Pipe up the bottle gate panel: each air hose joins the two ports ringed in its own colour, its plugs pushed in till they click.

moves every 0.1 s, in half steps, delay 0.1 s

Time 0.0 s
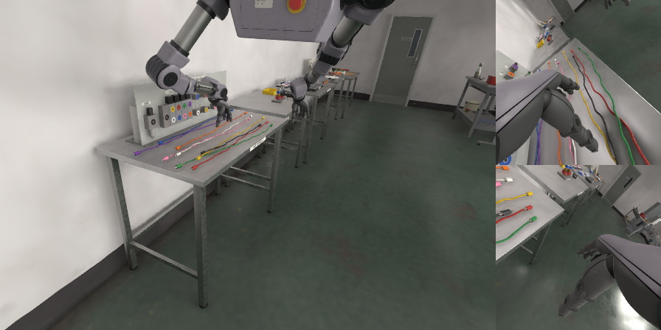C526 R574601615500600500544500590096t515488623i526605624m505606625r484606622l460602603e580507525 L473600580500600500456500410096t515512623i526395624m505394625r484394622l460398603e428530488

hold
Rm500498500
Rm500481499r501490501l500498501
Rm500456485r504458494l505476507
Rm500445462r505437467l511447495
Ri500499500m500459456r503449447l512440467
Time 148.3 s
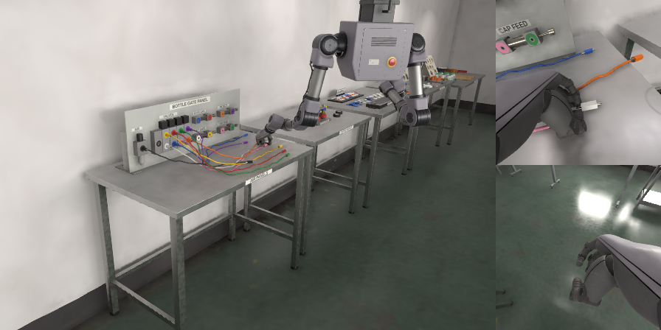C521 R728634829498584553581533451011t515528608i523565609m505543574r489540566l473538560e712616741 L530689838520593530589496454002t516467607i522443609m505456574r489460566l473462560e575620741

Lt500497501i500505500
Lt500501501i500501500
Lt500497499i500503498m500500498r500500498l500500499
Lt500491496i499509494m500500497r500500497l500500497
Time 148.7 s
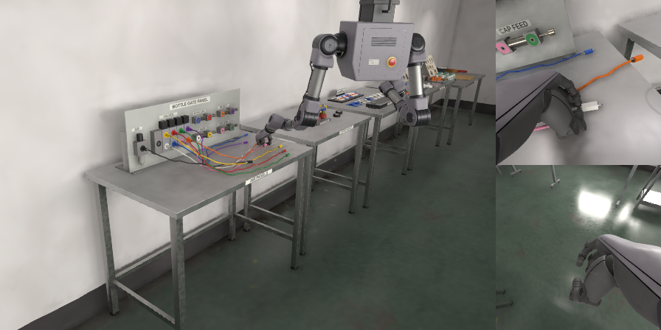C521 R728634829498584553581533451011t515528608i523565609m505543574r489540566l473538560e712616741 L530689838520593530589496454000t516466608i521446610m505456574r489460566l473462560e575620741

Lt501488495i499511493m500500497r500500497
Lm500500497r500500497
Lm500500497r500500497l500500498
L501500497m500500497r500500497l500500498
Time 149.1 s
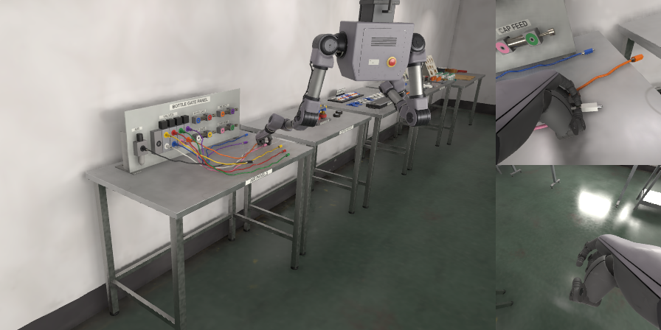C521 R728634829498584553581533451011t515528608i523565609m505543574r489540566l473538560e712616741 L530689838520593530589496454000t515464607i521447609m505456570r489460562l473462557e575620741

L501484497499498498500m500500497r500500497l500500498
L495466493499496498500t501491497i499509495m500500497r500499497l500500498
L483444485501484497500t501495499i499506497m500500497r500499497l500499498
L470434470503472493500t501496499m500500497l500499498
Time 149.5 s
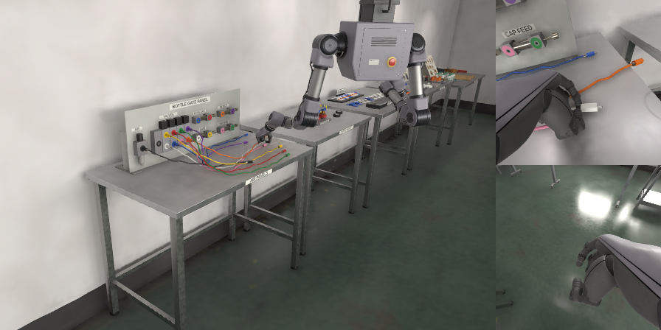C521 R728634829498584553581533451011t515528608i523565609m505543574r489540566l473538560e712616741 L529684837520593530590495457000t515464607i521447609m505456567r488459558l473462554e574620740

L453438452503462491500t502495499m500500497r500499498l500499498
L437450439502454489500t502493498i500508496m500499498
L430468437502452489500t502492497i499509495r500499499l500499499
L429478435502452489500t502490496i499510494m500499499r500499499l500499499
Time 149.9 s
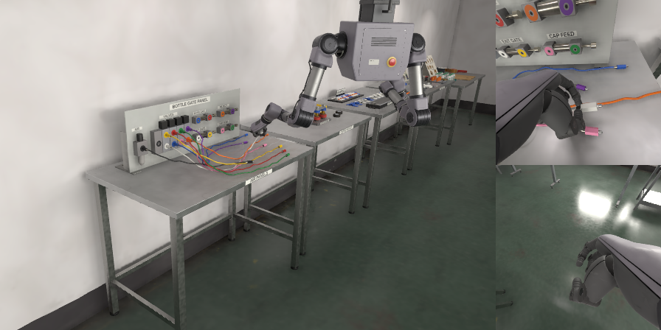C521 R728634829498585553581533451011t515528608i523565609m505543574r489540566l473538560e712616741 L518672827516591538598489485000t515464608i521447610m505456563r488458556l473461552e567617730

L431488438502452489500t502489495i499511493l500499499
L433494441502450489500t502490496i499510494r500499500
L434496443500450490500t501494497i499507496
L434498443500450490500t501496498i499505497m500500501r500500501l500500501
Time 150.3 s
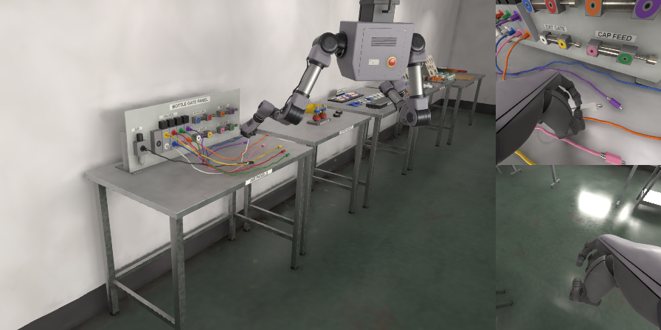C521 R728634829498584553581533451011t515528608i523565609m505543574r489540566l473538560e712616741 L503669814509589544596480521000t515464608i521448610m505455562r488457556l472460551e554611722

L433500444500450490500m500500502r500501502
L434502446503452491500t502494498m500501502l500500502
L431502445503452491500i500506496
L429502447502452489500t502493497i500507496
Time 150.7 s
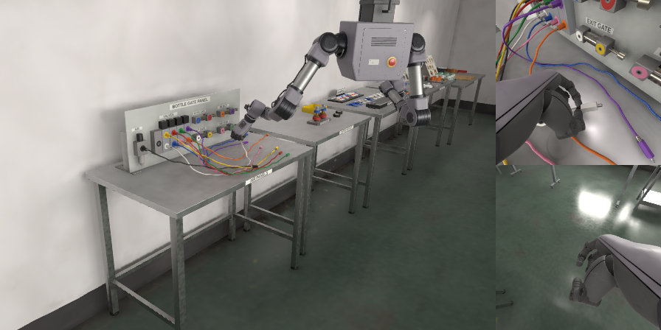C521 R728634829498584553581533451011t515528608i523565609m505543574r489540566l473538560e712616741 L488669802498588547580473553000t515465608i521447610m505456564r488458557l472460552e544604719

L425504447502450489500t501492497m500500501
L423504448502450489500i499508495l500501500
L416506444502450489500t502491496i499509494
L411506447502452489500t502490496
